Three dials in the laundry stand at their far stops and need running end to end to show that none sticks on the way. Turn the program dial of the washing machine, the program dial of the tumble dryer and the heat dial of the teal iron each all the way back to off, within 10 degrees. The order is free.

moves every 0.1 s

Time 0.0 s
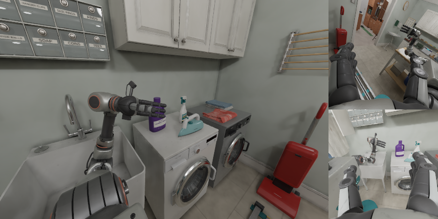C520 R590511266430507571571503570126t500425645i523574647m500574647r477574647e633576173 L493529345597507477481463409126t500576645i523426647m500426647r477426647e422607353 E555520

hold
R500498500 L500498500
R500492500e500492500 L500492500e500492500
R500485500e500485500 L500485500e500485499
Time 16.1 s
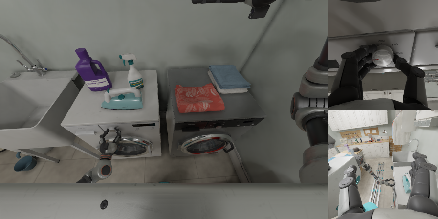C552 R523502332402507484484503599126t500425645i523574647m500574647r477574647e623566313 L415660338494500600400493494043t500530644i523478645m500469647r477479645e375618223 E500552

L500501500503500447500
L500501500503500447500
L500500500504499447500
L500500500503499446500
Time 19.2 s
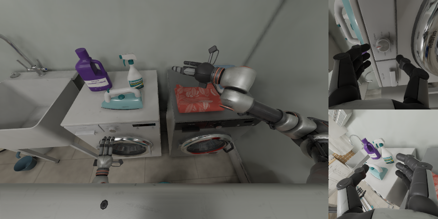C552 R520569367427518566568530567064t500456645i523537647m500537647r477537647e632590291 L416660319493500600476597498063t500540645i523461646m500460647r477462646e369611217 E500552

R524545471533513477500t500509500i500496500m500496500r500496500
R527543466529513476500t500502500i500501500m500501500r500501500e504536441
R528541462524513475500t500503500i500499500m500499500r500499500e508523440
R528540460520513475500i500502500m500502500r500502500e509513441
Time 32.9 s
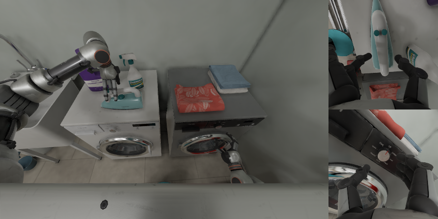C552 R591660325493500600574433505062t500459645i523538646m500539646r477538646e632607215 L431602378500600506506494600053t500536645i523397629m500466646r477400631e375564313 E500552

L500525501495526501500t500498500
L500524500496527500500t500492499i500504503m500513498r500500499
L500521500498527500500t500498500i500500501m500502500r500497498
L500516500500524500500t500493499i500503502m500509498r500499499
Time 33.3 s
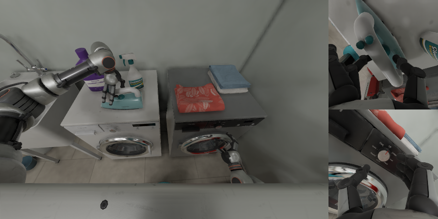C552 R591660325493500600574433505062t500459645i523538646m500539646r477538646e633607216 L431613379500600500545500589039t500531644i523399631m500474646r477402633e377567313 E500552

L500512500500519500500t500499500i500498498m500498501r500496496
L500508500500513500500m500498501
L500503500501506500500i500498499
Lr500498498
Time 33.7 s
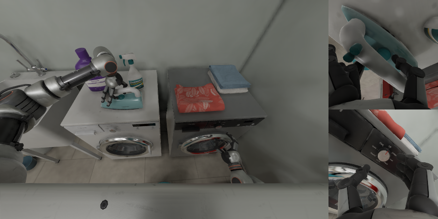C552 R591660325493500600574433505062t500459645i523538646m500539646r477538646e633607215 L431617379500600500563500578039t500529644i523398629m500473646r477402633e377569313 E500552

L500500500500500500500i500499500
L500500500
Lt500498501m500503500r500494495
L500502500t500496501m500505500
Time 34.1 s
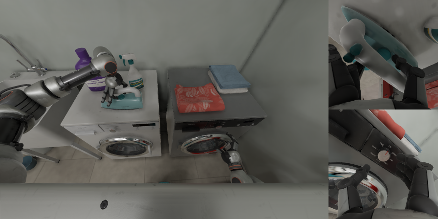C552 R591660325493500600574433505062t500459645i523538646m500539646r477538646e633607216 L431617379500600500563500578039t500529645i523398630m500473647r477403634e377569313 E500552

L500505500i500499499m500505500
L501505500t500499500m500501500
L501504500500496500500t500496499i500500499m500508498r500501500
L500505500500475500500t500495498i500502501r500503502
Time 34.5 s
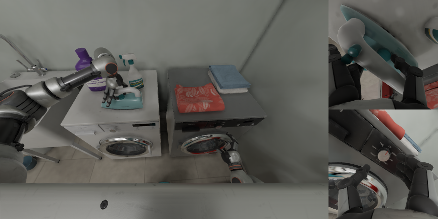C552 R591660326493500600574433505062t500459645i523538646m500539646r477538646e633607216 L431618379500600500561500579034t500527645i523399631m500475646r477398630e377569313 E500552

L500504500500454500500i500502502m500509498r500504503
L500504500499444500500i500501501r500505504
L500504500499442500500e502505500
L500503500500442500500m500509498r500504503
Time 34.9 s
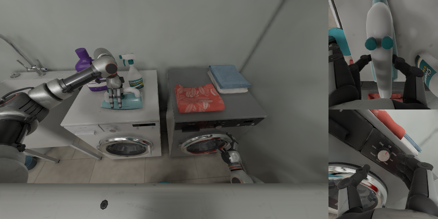C552 R591660326493500600574433505062t500459645i523538646m500539646r477538646e632607216 L431618379500600500488500599033t500526644i523403634m500475646r477403634e377572313 E500552

L500503500500442500500t500495499i500501500m500511497r500504503
L500504500499442500500t500494499i500501501m500512497r500504503
L500504501499446500500t500496499m500507498
L500501501500466500500t500499500i500499500m500502500r500499500
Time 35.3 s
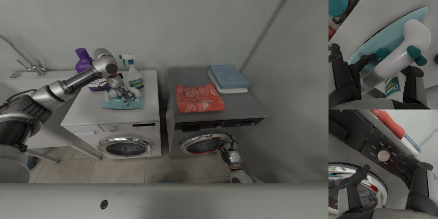C552 R591660326493500600574433505062t500459645i523538646m500539646r477538646e632607216 L431618379500600500417500556032t500526644i523403634m500476646r477407637e378575313 E500552

L500499500t500501500m500499500r500497498
L500497500m500498500r500498498
L500496500500504500500t500502500i500499499m500498500
L500498501500524500500t500503500m500497500r500499499
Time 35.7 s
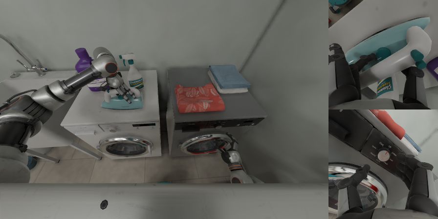C552 R591660326493500600574433505062t500459645i523538646m500539646r477538646e632607216 L431617379500600501413500549036t500527644i523405635m500474646r477407637e378575312 E500552

L500500501500545500500m500497500
L499500500500555500500t500503500i500495496m500497500r500494496
L500500500500557500500i500493494
L501500500500557500500
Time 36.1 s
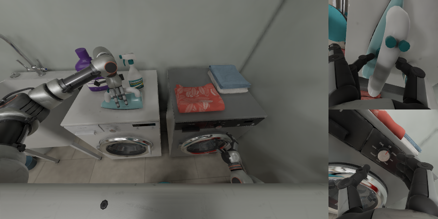C552 R591660326493500600574433505062t500459645i523538646m500539646r477538646e633607216 L431617379500600500473500596042t500530645i523402634m500471646r477405636e378572313 E500552

L500500500500557500500t500498500i500495495m500502500r500493494e498492501
L500500500500557500500t500496500m500504500
L500501500500553500500
L500503500500533500500t500496500m500504500
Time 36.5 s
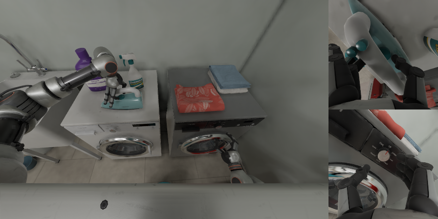C552 R591660326493500600574433505062t500459645i523538646m500539646r477538646e633607216 L431617379500600500555500584037t500528644i523402633m500474646r477399630e377570313 E500552

L500503500500511500500t500496500m500504500r500499499
L500504500t500498500i500496496
L500504500500496500500t500496499i500498498m500507498r500502502
L500504500500475500500t500497499i500499499r500504503
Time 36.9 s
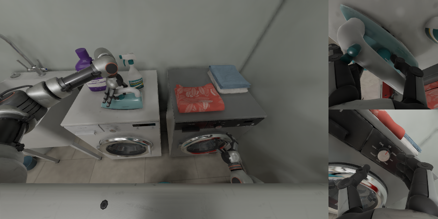C552 R591660326493500600574433505062t500459645i523538646m500539646r477538646e632607216 L431618379500600500561500579033t500526645i523402633m500475646r477398630e377570313 E500552

L500504500500453500500
L499504500500444500500i500499499r500503502e501506499
L499504501500442500500m500506499r500503503e501505499
L500503500500442500500e502506500
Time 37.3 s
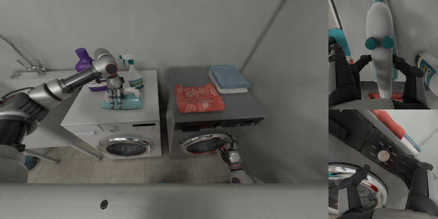C552 R591660326493500600574433505062t500459645i523538646m500539646r477538646e632607216 L431618379500600500488500599033t500526644i523405635m500476645r477402633e377572313 E500552

L500503500499442500500
L500504500499441500500r500499499
L500503500500445500500i500497498m500504499
L499501500500466500500t500499500i500499499m500501500r500499499
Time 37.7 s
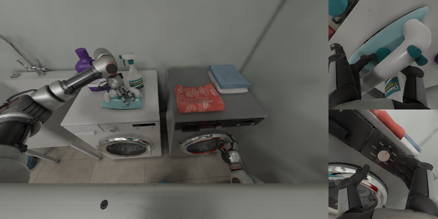C552 R591660326493500600574433505062t500459645i523538646m500539646r477538646e632607216 L431618379500600501417500556033t500526644i523405636m500476645r477404635e378575312 E500552

L499499500t500501500i500499500m500499500r500499499
L500497500t500502500m500499500
L500496501499503500500t500502500i500501501m500498500
L500498501500523500500t500503500i500501501m500497500r500498499
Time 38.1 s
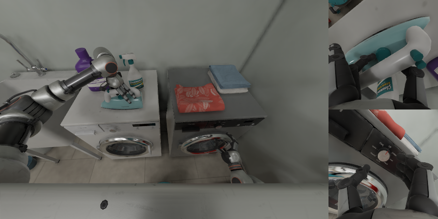C552 R591660326493500600574433505062t500459645i523538646m500539646r477538646e633607216 L431617379500600500413500549036t500528644i523405636m500475646r477406636e379575313 E500552

L500500500500545500500i500499499r500497498
L500500499500555500500t500502500i500496497m500497500r500495496
L500500500500557500500t500502501i500495496m500498501r500494495
L500500500500557500500i500493494m500498501
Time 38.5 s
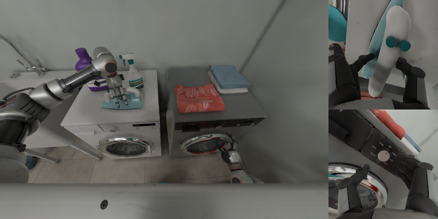C552 R591660326493500600574433505062t500459645i523538646m500539646r477538646e633607216 L431617379500600500473500596041t500530645i523403634m500471646r477402633e378572313 E500552

L500500500500557500500t500498501i500494495m500501501r500496496
L500500500500558500500t500495500m500505500
L500501500500553500500t500494500e498492501
L500502500500532500500t500494500m500505500
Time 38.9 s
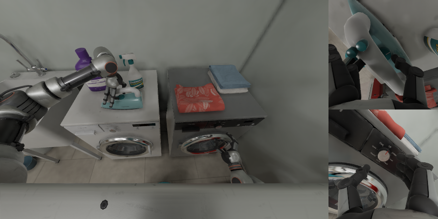C552 R591660326493500600574433505062t500459645i523538646m500539646r477538646e633607216 L431617379500600500555500584036t500528645i523398630m500474647r477401632e377569313 E500552

L500503500500511500500t500497499m500503499
L500504500t500494498i500501501m500509498r500498498
L500505500500496500500i500503503r500499499
L500504500500475500500i500504503r500500499
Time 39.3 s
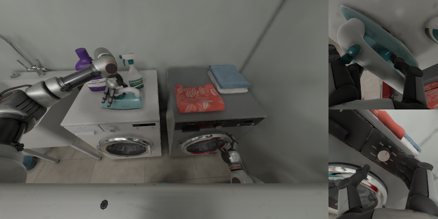C552 R591660326493500600574433505062t500459645i523538646m500539646r477538646e632607216 L431618379500600500561500579032t500525645i523399630m500476646r477403634e377569313 E500552

L500505500500453500500i500504503r500500499
L499505500500444500500i500503502r500499499
L500505500500442500500i500505504m500509498
L500504500499442500500
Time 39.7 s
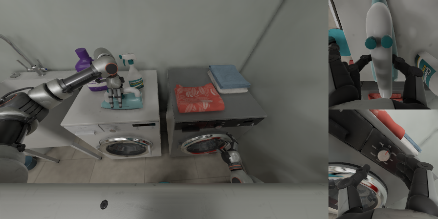C552 R591660326493500600574433505062t500459645i523538646m500539646r477538646e632607216 L431618379500600501488499599032t500525644i523404634m500476646r477406636e377572313 E500552

L500504500499442500500
L500505500500441500500
L500504500500445500500e501506498
L499504500499466500500
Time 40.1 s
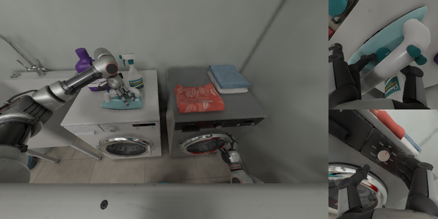C552 R591660326493500600574433505062t500459645i523538646m500539646r477538646e632607216 L431618379500600501417499556032t500526644i523407637m500476646r477406637e379575313 E500552

L499505500499488500500
hold
hold
L500502500t500497499m500504499r500499500
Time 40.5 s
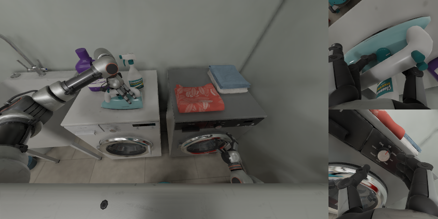C552 R591660326493500600574433505062t500459645i523538646m500539646r477538646e632607216 L431618379500600501412499548032t500526644i523407637m500476646r477405636e379575313 E500552

L500499500t500501500m500501500
L500497501m500499500
L500495500500500500500r500501501
L500493500500508500500t500501500m500499500r500502502
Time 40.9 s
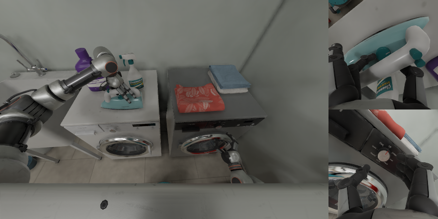C552 R591660325493500600574433505062t500459645i523538646m500539646r477538646e633607216 L431616379500600500413500549033t500526644i523407637m500476646r477405636e379575313 E500552

L499491500500517500500t500504500i500498498m500496500r500499499
L499483500501527500500t500511500i500495496m500490500r500495496e494480502
L500474500502533501500t500516500i500493494m500485500r500493494e492473502
L500462498505530502500t500515500i500493495m500485500r500494495
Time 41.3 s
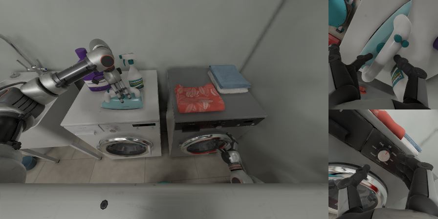C552 R591660325493500600574433505062t500459645i523538646m500539646r477538646e633606215 L431607379499600503441497581055t500537645i523402633m500465646r477401632e377567313 E500552

L501455495509522503500i500495496r500497497e489473497
L503460486514513504500r500496497e480472488
L504469475519506505500i500499499
L505476471520502504500
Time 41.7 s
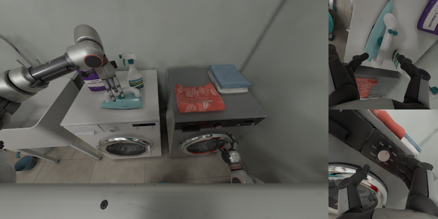C552 R591659326493500600574433505062t500459645i523538646m500539646r477538646e633606216 L432590371494596528457472586069t500544644i523398630m500458646r477398630e369557309 E500552

L505481474518500503500
L504487481514500502500
L503492487509500502500
L501496493505500501500m500500501
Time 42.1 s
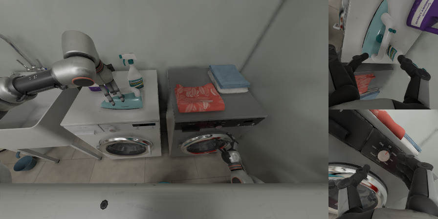C552 R591659326493500600574433505062t500459645i523538646m500539646r477538646e633606215 L434584364491588546459455579069t500544644i523398629m500457646r477397629e364556303 E500552

L500499498
hold
hold
hold
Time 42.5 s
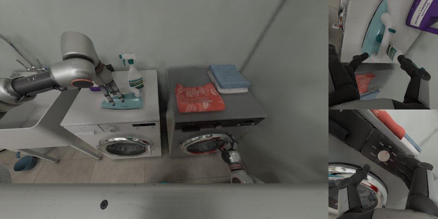C552 R591659325493500600574433505062t500459645i523538646m500539646r477538646e633606215 L434584364491588547459454579069t500544644i523398629m500457647r477397629e364557303 E500552

hold
hold
hold
hold
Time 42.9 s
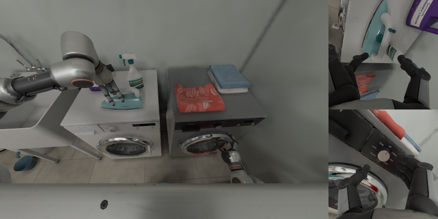C552 R591659326493500600574433505062t500459645i523538646m500539646r477538646e633606215 L434584364491588546459454579069t500544644i523398629m500457647r477397629e364557303 E500552

hold
hold
hold
hold
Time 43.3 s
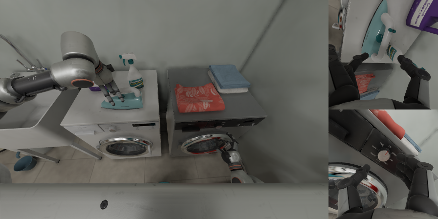C552 R591659326493500600574433505062t500459645i523538646m500539646r477538646e633606215 L434584364491588546459454579069t500544644i523398629m500457647r477397629e364557303 E500552

done
